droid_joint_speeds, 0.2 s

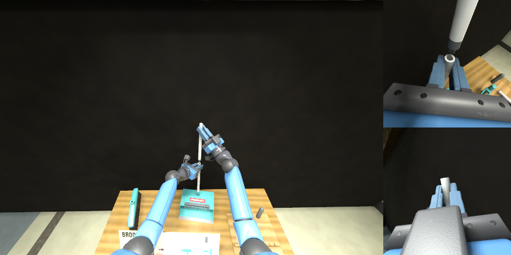R joints -5 25 82 114 -35 -99, 730 -46 650, 66 58 47, 66 -75 0, 14. L joints -14 27 63 50 -36 125, 733 -47 369, 68 -63 -38, -68 -73 0, 15. Torso joints 687. Base. Head 0 34. Camera 119 0 1075, 82 0 -57, 0 -100 0

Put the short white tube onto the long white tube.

[0.00, -0.01, -0.04, 0.06, -0.02, -0.07, 1.00, 0.00, 0.00, 0.00, 0.00, 0.00, 0.00, 1.00, 0.000, 0.000, 0.000, 0.00, 0.00, 0.00]
